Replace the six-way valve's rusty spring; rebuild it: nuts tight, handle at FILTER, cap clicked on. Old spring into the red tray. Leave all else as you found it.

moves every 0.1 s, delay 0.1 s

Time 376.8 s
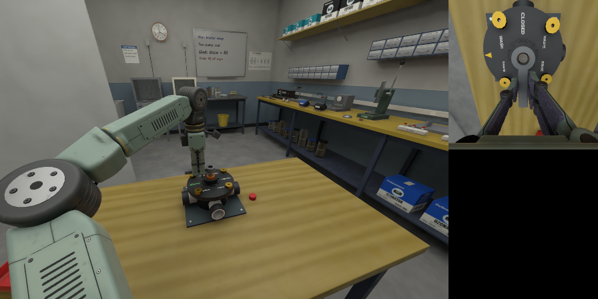C525 R476576373500600500528500404016e434542297

R500516500
R500510500
hold
hold
R500500500500500500500
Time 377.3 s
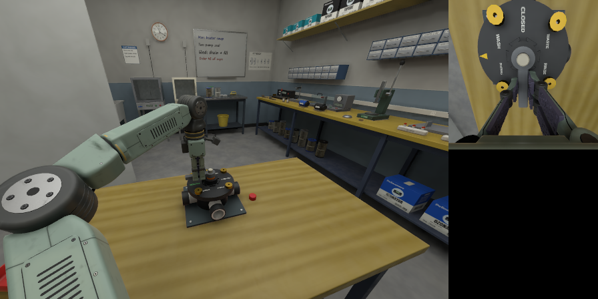C525 R476581373501600501528500404016e432544297

hold
hold
hold
R500500500500500500517
hold
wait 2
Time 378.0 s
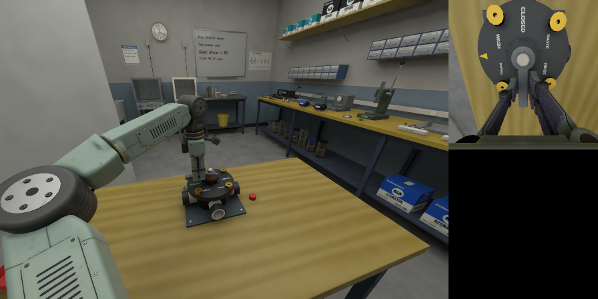C525 R476581373501600501528500404023e432544296

hold
hold
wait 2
R500484500499500501500
R503470500499500501511
R518466502
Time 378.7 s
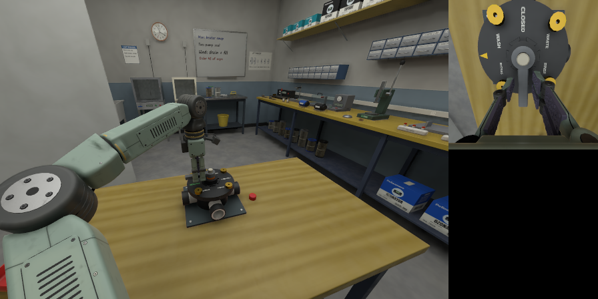C525 R475579372500600500528500404033e433543297

R533474503
R546483505
R551491505
R552497505
R553501505
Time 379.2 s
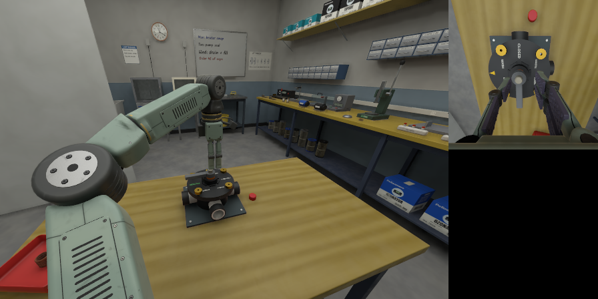C525 R492567374500600500528500404044e445537304

R552506505
R550513505
R544523505
R539533504
R530541503
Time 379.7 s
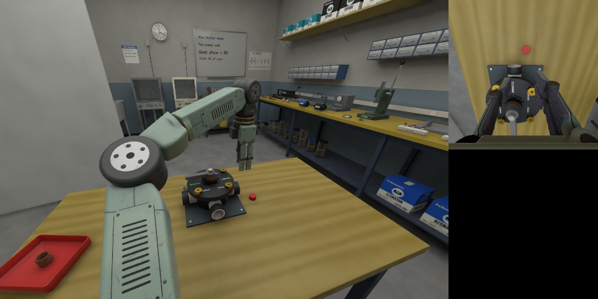C525 R518572377499600500528500404044e461538313

R522546502
R514549501
R509547501
R504537501
R501526500
